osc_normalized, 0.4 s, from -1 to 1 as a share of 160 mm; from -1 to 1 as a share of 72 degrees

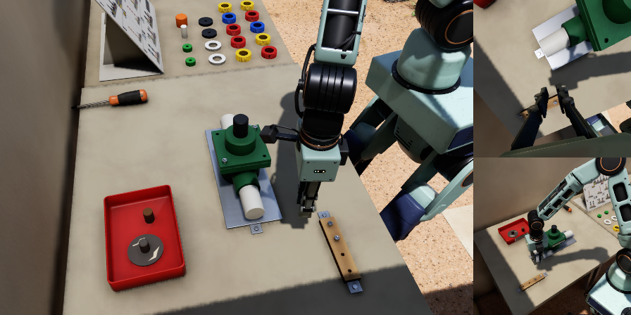R 416 148 80, -1 0 -100, -41 -91 0, 21. Base. Camera 726 516 717, -27 -62 -74, -92 40 1

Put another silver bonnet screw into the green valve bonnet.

[-0.218, 0.312, -0.149, -0.006, -0.002, -0.192, 0.69, 0.000, 0.000, 0.000]
